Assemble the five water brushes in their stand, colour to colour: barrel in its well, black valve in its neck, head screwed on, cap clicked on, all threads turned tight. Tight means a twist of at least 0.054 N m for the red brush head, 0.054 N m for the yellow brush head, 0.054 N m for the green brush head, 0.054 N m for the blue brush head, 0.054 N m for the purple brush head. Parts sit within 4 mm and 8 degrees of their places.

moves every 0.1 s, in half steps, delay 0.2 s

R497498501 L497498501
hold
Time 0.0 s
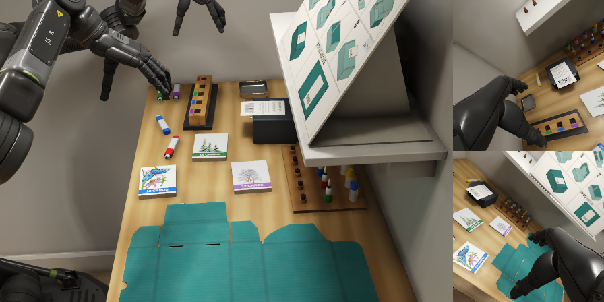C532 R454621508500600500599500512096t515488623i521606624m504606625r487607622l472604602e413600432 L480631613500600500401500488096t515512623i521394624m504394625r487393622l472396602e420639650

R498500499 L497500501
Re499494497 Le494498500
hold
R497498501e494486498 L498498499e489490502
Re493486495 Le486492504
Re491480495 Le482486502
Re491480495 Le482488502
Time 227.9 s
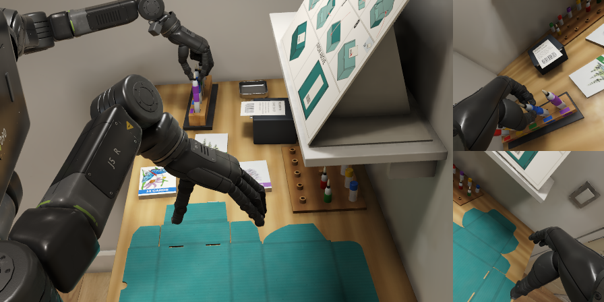C532 R494630424500600500600500509096t515488623i521606624m504606625r487607622l472604602e449593345 L475664615500600500400500508008t515465624i524443625m506440624r490458556l478458551e378621596

L501498502500586500500
L500498500500586500500t501488496i499506498m500505498e595516490
L502498499500584500500t500494498i499503499m500502499
L501498498500578500500t500501500i499500500m499500500
L501496498502548499500i500499500m500499500
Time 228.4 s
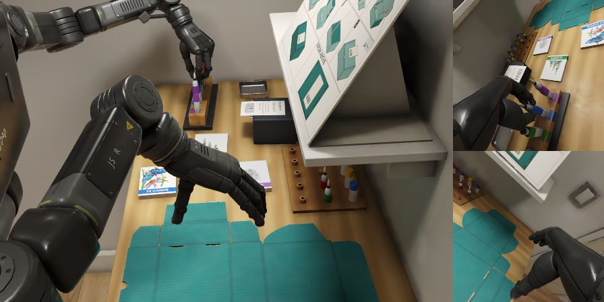C532 R494631424500600500600500509096t515488623i521606624m504606625r487607622l472604602e449593345 L476664616500600500440500580008t515465624i524443625m506440624r490457556l478458551e401621596

L499496498502502499500t500501500i500498500m500498500
L496498501502464499500t500501500i500498500m501497500
L496498501500442500500t500503500i500497500m500496500
L497496497500430500500t500506500i500492500m500493501r500502503l500501501
L501496496500422500500i500493500m500495501r500504504l501502505e416512503
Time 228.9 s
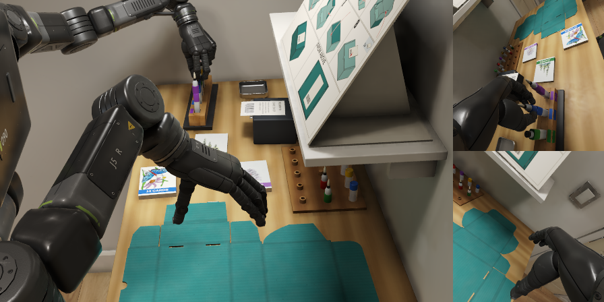C532 R494631424500600500600500509096t515488623i521606624m504606625r487607622l472604602e449593345 L476664616500600500443500582014t515467624i524440626m506437624r490457556l478458551e404621596

L501496496499416498500i500496500m500498501r500501505l500502504
L499498496499408498500m500501500r500501503l501502504e425518492
L499496496500404500500r500500502l501501505
L499498496500404500500r500500502
L499498498500402500500r500500502e472518489
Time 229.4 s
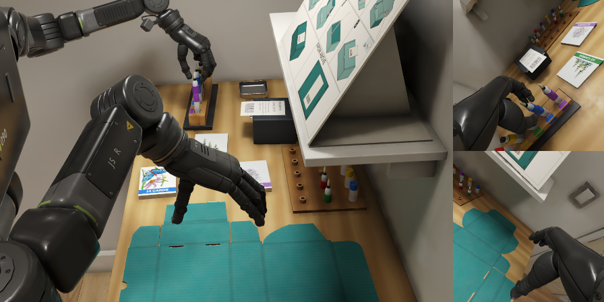C532 R494630424500600500600500509096t515488623i521606624m504606625r487607622l472604602e449593345 L475664616500600500401500513024t515473624i524433626m506433625r490460561l479461557e380624596

L501498498500402500500r500500502
L503498497500400500500r500500502
L503498497500400500500r500500502
L502498499500400500500t500497500i500504500m500503500r500500502
L502498499500412500500t500496500i500506500m500505500
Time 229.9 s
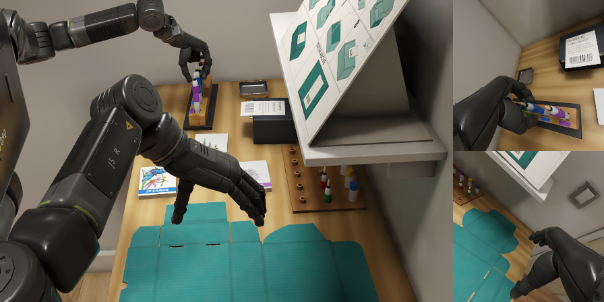C532 R494630424500600500600500509096t515488623i521606624m504606625r487607622l472604602e449593345 L476664615500600500427500432024t515473624i524433626m506433625r490460564l479461559e380628594

L502498499502428499500t500496500
L499498498502460499500t500496500i500505500m500505500
L499498498t500497500m500504500
Lt500496500
Lt500497499i499503499m500501499
